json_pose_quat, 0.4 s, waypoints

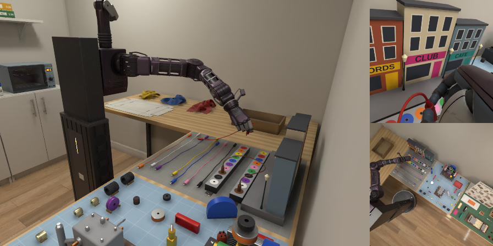R 201 -729 144, 35 -36 -86, -69 -72 2, 1, tips 15 29 91, 15 49 92, 6 37 53, -9 36 47, -18 36 43. Base. Camera -648 -1025 490, 75 56 -35, 60 -80 3
{"arm": {"position": [0.201, -0.729, 0.144], "rotation": [0.105, 0.896, -0.358, 0.239], "gripper": 0.001, "thumb": [0.015, 0.029, 0.091], "index": [0.015, 0.049, 0.092], "middle": [0.006, 0.037, 0.053], "ring": [-0.009, 0.036, 0.047], "little": [-0.018, 0.036, 0.043]}, "base": [0.000, 0.000, 0.000]}

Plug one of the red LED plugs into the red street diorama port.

{"arm": {"position": [0.241, -0.768, 0.114], "rotation": [0.184, 0.823, -0.418, 0.337], "gripper": 0.000, "thumb": [0.017, 0.046, 0.080], "index": [0.019, 0.034, 0.082], "ring": [-0.009, 0.036, 0.048]}}
